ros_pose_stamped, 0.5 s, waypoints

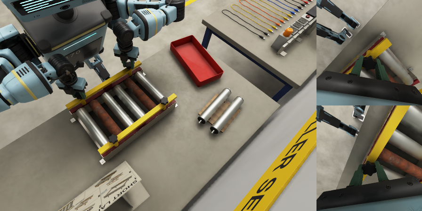R 334 -149 951, -1 -1 -100, 76 65 -1, 34. L 336 140 952, 0 0 -100, 84 54 0, 34. Base. Camera 920 -201 1716, -35 34 -87, 66 75 3
right_pose: {position: {x: 0.3339, y: -0.1489, z: 0.9510}, orientation: {x: -0.421, y: -0.907, z: 0.006, w: 0.001}}
right_gripper: {position: 0.0335}
left_pose: {position: {x: 0.3359, y: 0.1399, z: 0.9517}, orientation: {x: 0.478, y: 0.878, z: -0.001, w: 0.000}}
left_gripper: {position: 0.0336}
base: {forward: 0.0000, left: 0.0000, turn_left: 0.000}

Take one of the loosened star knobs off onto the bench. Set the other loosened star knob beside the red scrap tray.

right_pose: {position: {x: 0.3340, y: -0.1489, z: 0.9511}, orientation: {x: 0.099, y: -0.995, z: 0.003, w: 0.002}}
right_gripper: {position: 0.0235}
left_pose: {position: {x: 0.3356, y: 0.1395, z: 0.9519}, orientation: {x: -0.052, y: 0.999, z: -0.001, w: 0.001}}
left_gripper: {position: 0.0237}
base: {forward: -0.0001, left: 0.0000, turn_left: 0.000}
